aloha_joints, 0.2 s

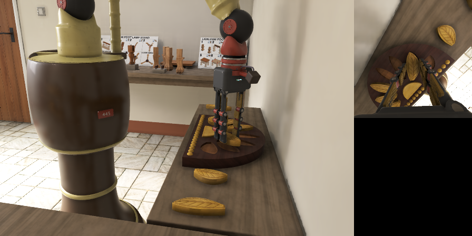R joints -13 35 30 80 0 35 -152, 645 137 831, 1 0 -100, -26 -97 0, 39. Torso joints 251. Camera 1071 -457 1103, -70 65 -31, 68 74 2
[-0.220, 0.604, 0.527, 1.388, -0.005, 0.611, -2.653, 0.30, 0.251]

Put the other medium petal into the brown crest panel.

[-0.220, 0.613, 0.528, 1.382, -0.007, 0.609, -2.643, 0.23, 0.251]
